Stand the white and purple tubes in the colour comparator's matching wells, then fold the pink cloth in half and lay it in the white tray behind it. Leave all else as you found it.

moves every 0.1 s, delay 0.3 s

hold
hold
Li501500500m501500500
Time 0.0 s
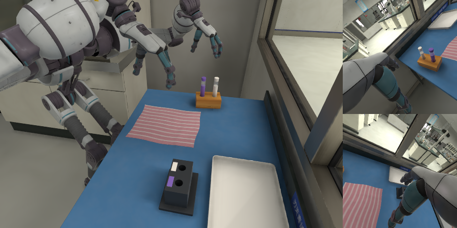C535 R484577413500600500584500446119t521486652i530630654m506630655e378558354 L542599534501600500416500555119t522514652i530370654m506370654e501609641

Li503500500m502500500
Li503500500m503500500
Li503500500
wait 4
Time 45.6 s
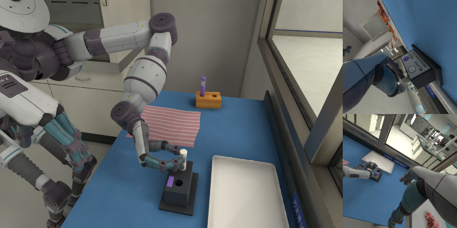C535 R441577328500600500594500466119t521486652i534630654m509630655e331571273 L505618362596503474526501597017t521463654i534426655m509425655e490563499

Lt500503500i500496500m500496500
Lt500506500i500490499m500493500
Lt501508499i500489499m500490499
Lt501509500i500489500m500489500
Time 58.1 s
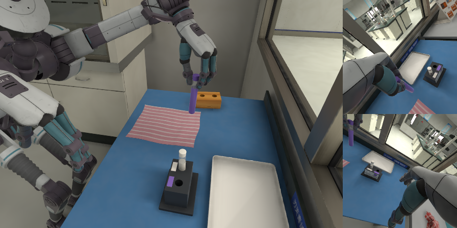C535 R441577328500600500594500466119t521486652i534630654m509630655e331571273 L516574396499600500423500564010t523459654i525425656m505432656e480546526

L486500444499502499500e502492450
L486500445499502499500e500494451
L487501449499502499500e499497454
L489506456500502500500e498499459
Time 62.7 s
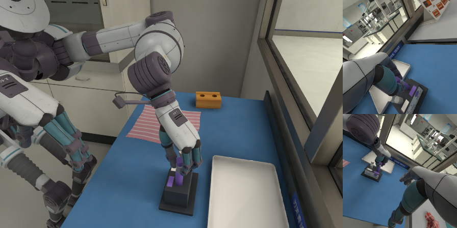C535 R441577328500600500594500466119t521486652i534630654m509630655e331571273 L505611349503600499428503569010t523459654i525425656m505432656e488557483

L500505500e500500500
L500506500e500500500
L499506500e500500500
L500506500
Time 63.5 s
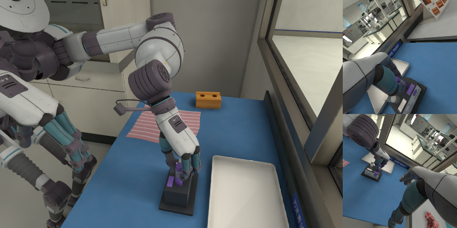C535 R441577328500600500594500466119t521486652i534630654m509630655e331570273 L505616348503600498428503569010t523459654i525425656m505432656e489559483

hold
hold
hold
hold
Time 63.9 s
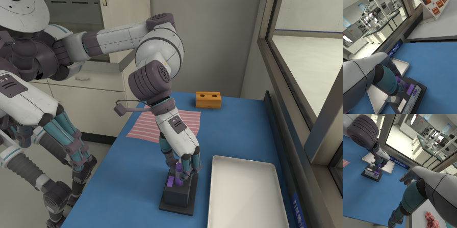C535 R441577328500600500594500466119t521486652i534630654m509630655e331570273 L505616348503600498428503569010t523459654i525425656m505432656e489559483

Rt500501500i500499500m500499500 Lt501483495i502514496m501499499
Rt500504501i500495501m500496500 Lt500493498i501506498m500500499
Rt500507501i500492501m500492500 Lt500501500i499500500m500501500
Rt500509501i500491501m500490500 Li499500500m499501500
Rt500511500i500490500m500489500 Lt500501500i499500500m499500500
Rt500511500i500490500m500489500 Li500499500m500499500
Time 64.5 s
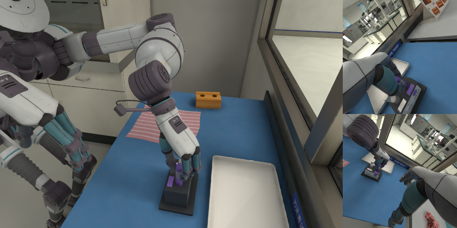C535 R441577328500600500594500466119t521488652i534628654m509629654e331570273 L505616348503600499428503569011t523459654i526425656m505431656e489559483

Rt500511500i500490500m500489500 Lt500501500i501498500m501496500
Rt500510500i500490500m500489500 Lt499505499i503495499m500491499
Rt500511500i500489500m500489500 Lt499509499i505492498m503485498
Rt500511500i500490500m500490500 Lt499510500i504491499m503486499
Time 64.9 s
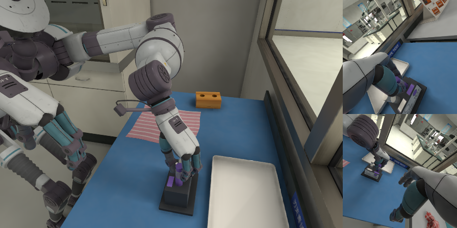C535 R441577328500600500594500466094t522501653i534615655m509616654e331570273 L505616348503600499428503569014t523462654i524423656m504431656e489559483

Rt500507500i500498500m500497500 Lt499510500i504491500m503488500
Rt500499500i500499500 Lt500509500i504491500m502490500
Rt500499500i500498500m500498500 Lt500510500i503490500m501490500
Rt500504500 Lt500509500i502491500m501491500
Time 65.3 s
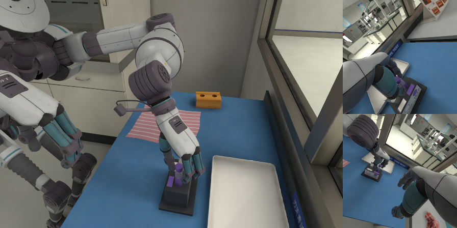C535 R441577328500600500594500466068t522514653i534602655m509602655e331570273 L505616348503600499428503569033t522469653i529415654m507417654e489559483

Rt501518498i499492499m500491498 Lt500505500i501495500
Rt500501500i500499500m500499500
Rt499497500
Rt499492501
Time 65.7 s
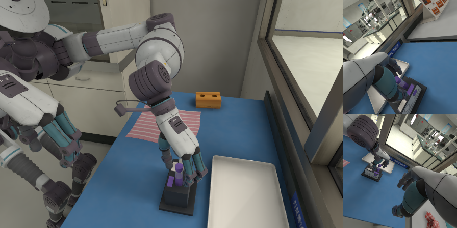C535 R441577328500600500594500466064t522516653i534599655m509599655e331570273 L505616348503600499428503569056t522481653i533404655m509404655e489559483

hold
hold
hold
L500496500
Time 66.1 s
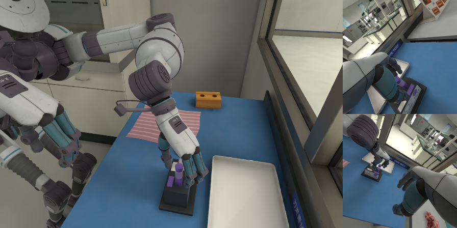C535 R441577328500600500594500466060t521518653i534598655m509598655e331570273 L505616348503600499428503569060t522482653i533402655m509402655e489559483

L500491500
L500480500
L500471501
L499467506499499500500e496482507
L499472515500498500500
R502500504 L499481528500497500500
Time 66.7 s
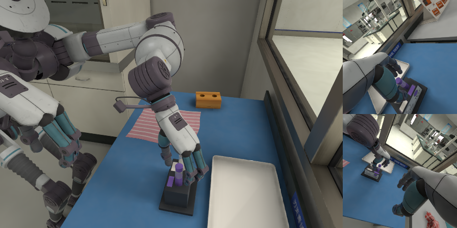C535 R441577328500600500594500466060t521518653i534598655m509598655e331570273 L505612348503600499428503569060t522482653i533402655m509402655e488558483

R505500509 L500491539500495500500
R511500519500499500500 L500497549500494500500e499497543
R516500529 L500500554501493501500e496494548
R522500539500498500500 L499500557501493501500e495498550
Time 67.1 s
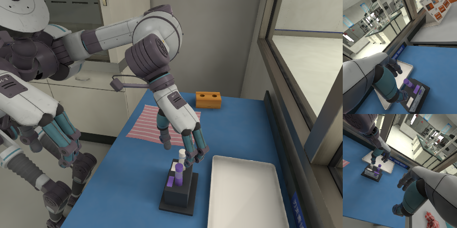C535 R441577328500600500594500466060t521518653i534598655m509598655e331570273 L504601354503600498426504567060t522482653i533402655m509402655e487552489

R526500545500498500500 L499501557501493501500e493500550
R528502549500498500500 L499501556500493501500e491501550
R527507549500498500500 L499505556501493501500e490505549
R526510547500497500500 L499507554501493501500e489507547
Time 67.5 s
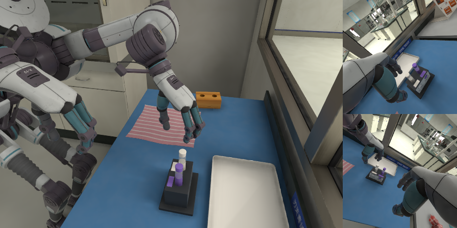C535 R447577339500600500595500468060t521518653i534598655m509598655e343567274 L504600376503600498420504560060t522482653i533402655m509402655e486551508

R525515544 L499510551501493501500e488509545
R523521541500498500500 L499513549501494501500e486508542
R521526538500498499500 L499516547501494501500
R519529535 L499519545501494501500
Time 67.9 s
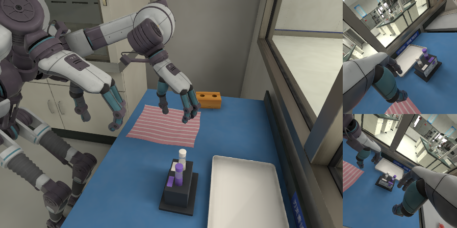C535 R457579360500600500596500471060t521518653i534598655m509598655e366562278 L503602399503600498415504552060t522482653i533402655m509402655e481553529

R518531532e533506512 L499521543501495501500
R517533530501498500500e530508512 L499523541501495501500
R516533529e530509513 L499523540500495501500
R516534529 L499524539500495501500
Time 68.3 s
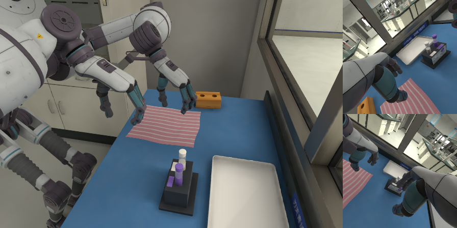C535 R466589376500600499596500473061t521518653i534598655m509598655e383562284 L502608418502600498410503544060t522482653i533402655m509402655e475558547

R516533529500499499500 L499525539501495501500e480515533
R516533529 L499524539501495500500e478513533
R516533529500498499500 L499523539500495500500e476514531
R516534529 L499524539500495500500
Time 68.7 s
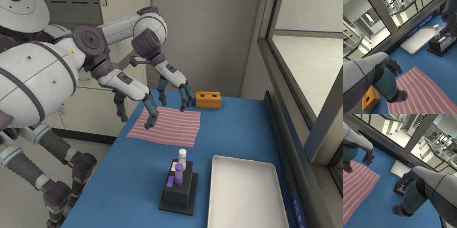C535 R473603388500600500597500475061t521518653i534598655m509598655e397566291 L501618435501600499407502537060t522482653i533402655m509402655e467565562

R516534529500499500500 L499523539500495500500
R516534529500499500500 L499523536500495501500
R516533529e527516522 L499520532500496501500
R515531527500498499500e524513522 L499515524501497500500
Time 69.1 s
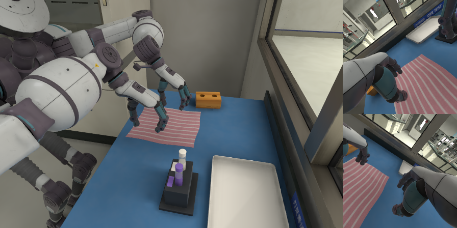C535 R479617401500600500597500477061t521518653i534598655m509598655e409572298 L500628451502600499405502531060t522482653i533402655m509402655e457571575

R513528524 L500509516501498500500
R510522518 L500505508
R507515512
R504507506 L500500500500500500500
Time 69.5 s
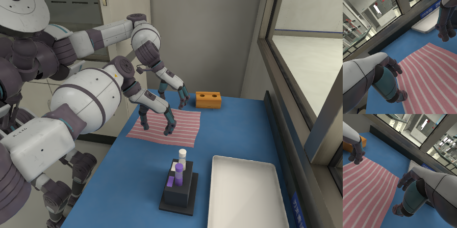C535 R485631413500600499598500479061t521518653i534598655m509598655e421578308 L500636465501600499403501525060t522482653i533402655m509402655e447577585

hold
hold
hold
hold
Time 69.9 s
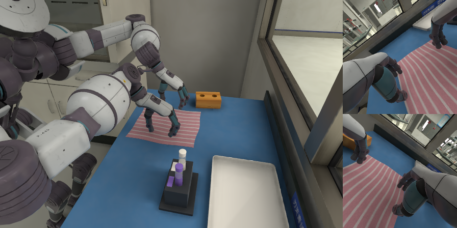C535 R489638419500600499598500479061t521518653i534598655m509598655e425583313 L500637467501600499403501524060t522482653i533402655m509402655e445578586

R499504499 L499505498
R497508497 L497510496
R497512496 L497513496
R498513497 L498513497
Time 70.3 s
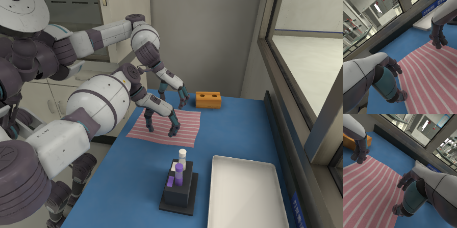C535 R488638419501600500598499479061t521518653i534598655m509598655e425583313 L500637467501600499403501524060t522482653i533402655m509402655e445578586

R499511499 L499510499
R499506500 L500507500
R500503500500499500500 L500503500
R500503500 L500502500
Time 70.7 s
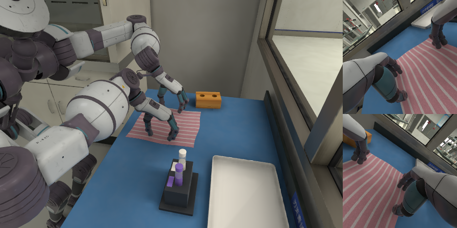C535 R487642417500600500598499479061t521518653i534598655m509598655e424586312 L499642465501600499403501524060t522482653i533402655m509402655e447579585

hold
R500503500
Lm500499500
hold
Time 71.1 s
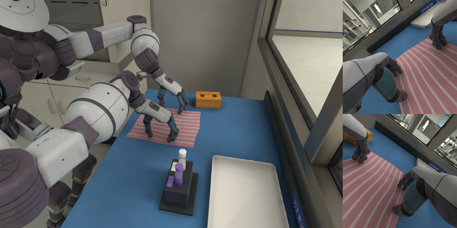C535 R487644417501600500598499480061t521518653i534598655m509598654e424587311 L499643465501600499403501524060t521482653i533402655m509402655e447580585

Rm501500500
hold
Rt500503500i500498500m500499500 Lt500498500i500501500m500501500
Rt500506500i500495500m500496500 Lt500495500i500504500m500504500
Rt500509500i500492500m500492500 L500503501t500492500i500508500m500508500
Rt500512500i500489500m500489500 Lt500489500i500510500m500511500
Rt500499500i500489500m500488500 L501502501t500499500i500511500m500512500
Ri500488499m500489500 Lt500502500i500511500m500512500
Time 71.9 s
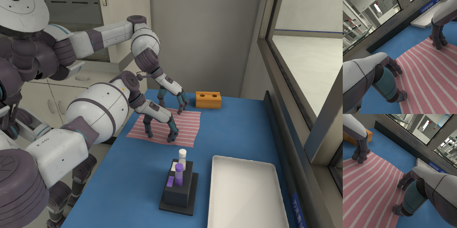C535 R487644417500600500598500480058t521518653i534595655m509597654e424587311 L499643465501600499403501524058t521482653i533404655m509403654e447580585

Rm500489500 Li500511500m500512500
Rm500495500 Li500506500m500505500
Ri500495500m500495500 L499503500i500506500m500506500
Rm500500499 Lt500487498i499507498m500504498
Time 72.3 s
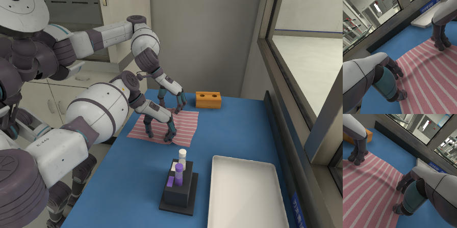C535 R487644417500600500598500480044t521520654i534584655m509583654e424587311 L499643465501600499403501524043t522480653i533417655m509416655e447580585

Rt500507499i499500500m500497499 L499502500t501472495i498514495m499511495
Rt501521497i499494498m499491497 Lt503460490i497521493m499516493
Rt503534493i498487496m499485495 L501502500t503466490m499514494
Rt504538489i498484494m499484493 Lt502480493i499511497m499511497
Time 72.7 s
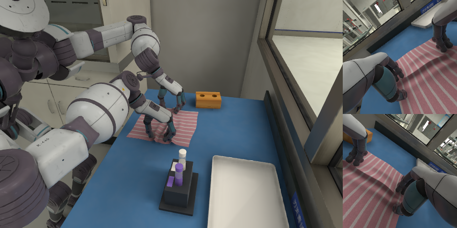C535 R487644417501600500598499480039t521520653i534577655m509580654e424587311 L499643465501600499403501524034t521478653i533423655m509424654e447580585

R501502500t503527491i498486495m499487495 L500502500i499509498m499508499
Rt502518494i498489497m499490497 Lt501491498
R500502500i498488496m499490497 Lt501494499i499509498m500504500
R500503500i498487496m500490497 Lt500498500i500507499m501501501
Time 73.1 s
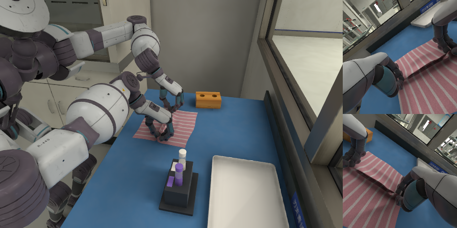C535 R487645417500600500598500480000t523547649i532568651m508567650e424587311 L499644465501600499403501524000t523448647i532436651m508439648e447580585

R500504500t501515495i499488497m500490497 L501503501t500502502i500505500m501500503
Rt500509497i499491498m500493498 Lt499504502i500504500m501498503
R500504500t499505499i500493499m499495499 Lt499504502i500502500
Rt499502501i500495500m499496500 Lt499504502
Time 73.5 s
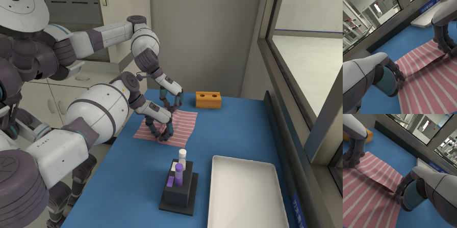C535 R487644417501600500598499480000t523546650i532567653m509565652e424588311 L499644465501600499403501524000t523450649i533438653m508442650e447580585

Rt499500501i500497500m500497500 Lt499504502i500501501m500497503
R499503501t499500500m500498500 Lt499504501i500500501
Rt498500500i500498500
Rt498499501m500498500 L500503501
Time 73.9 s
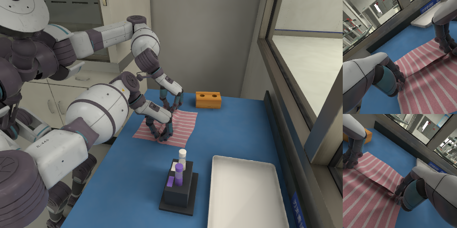C535 R488644417501600500598499480000t523543652i533564654m508564653e424588311 L499644465501600499403501524000t522455652i533440653m508442651e447580585

Ri500499500
R499504500t499499500m500499500
R499504500i500499500m500498500 Lt499502501
R499503500t498499500
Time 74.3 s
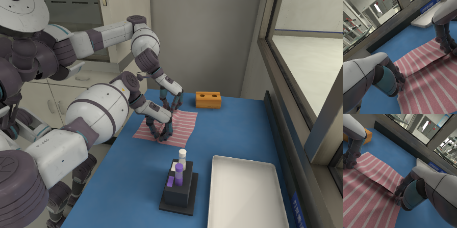C535 R488644417501600500598499480001t523542653i533564654m509563654e424588311 L499644465501600499403501524000t522457652i533440654m508441653e447580585

Lt499503501
L500503502
hold
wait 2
L501502501
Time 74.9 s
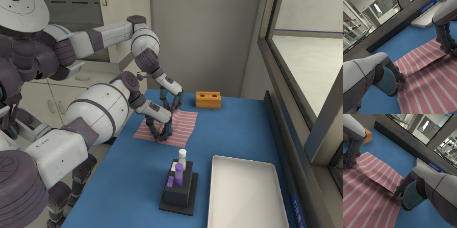C535 R487644417501600500598499480002t523541653i533563655m509563655e424588311 L499644466501600499403501524000t522457652i533440654m508441653e447580585

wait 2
L500503501
Rt499502500i500498499m500498499 Lt499500501i500501500m501500501
Rt499506499i499496499m500496499 Lt500496499i500503499m500501500
Rt500510497i499495498m499494497 Lt500492498i499504498m500503499
Rt500511497i499494498m499493497 Lt500490497i499505498m499504498
Rt500511497i499494498
L501502501
Ri498494498 Lt500492498
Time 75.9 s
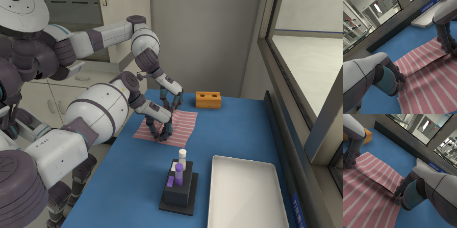C535 R487644417501600500598499480000t523542653i533562654m509563655e424587311 L499644466501600499403501524000t523456652i533442653m508442653e447580585

R499504500m499493497 Li498503499
Rt500512497 L501502500
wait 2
R499500500i498493498 L501498500
R499495499m499492497 L501493500
R500487499 L501486501
R500481499 L500481501
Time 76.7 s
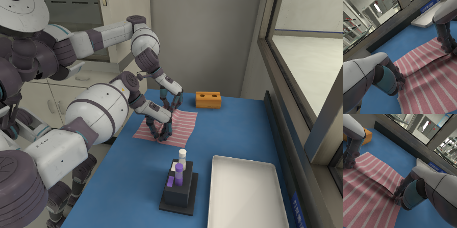C535 R487644417501600500598499480000t523542653i534562655m509563655e424588311 L499644466501600499403501524000t522454652i533441654m508444652e446580585

R500482500t500514496 L499482500
R500488500 L500488500
R500495500 L500495500
Li500500499m500497500
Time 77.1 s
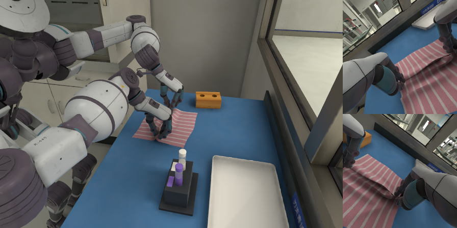C535 R487639417501600500598499480000t523541653i533561655m509561655e423585311 L499639466501600499403501524000t522454652i533441654m508444652e446579586

R500500500 Li500500499
Li500497500
L500500499t500497499i500496500m501496501
L500501498500501500500t500508500i503485502m501486502
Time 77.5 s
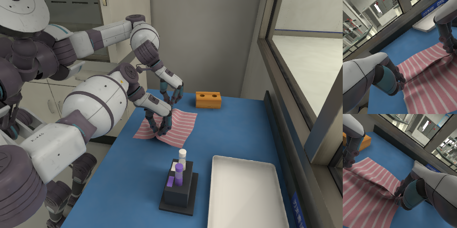C535 R487636417500600500598500480000t523541653i533561655m509561655e424584311 L499635466501600499403501524000t522454652i533441654m508443652e446578586

L501501497500502500500t499519501i504471502m501472502
L501501496500502500500t500521501i502472500m500477501
L500501494500502500500i499483500m500481501
L500502493500503500500i498492499
